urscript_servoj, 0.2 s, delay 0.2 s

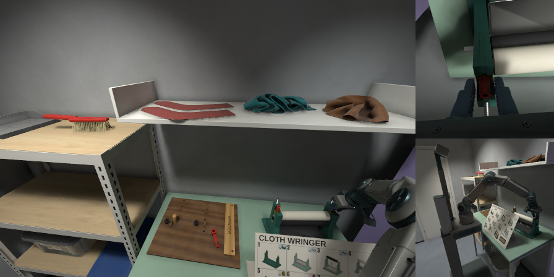R joints 52 43 17 82 10 39 -55, 596 -385 198, 41 4 -91, -10 99 0, 26. Torso joints 613. Base. Camera 15 160 808, 90 10 -42, 11 -99 0
servoj([0.9120, 0.7579, 0.2921, 1.4348, 0.1796, 0.6832, -0.9548])
rq_move(195)
set_torso([0.613])
set_base([0.000, 0.000, 0.0000])

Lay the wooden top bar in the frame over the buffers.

servoj([0.9208, 0.6889, 0.2952, 1.4739, 0.1826, 0.7056, -0.9474])
set_base([0.000, 0.000, 0.0002])
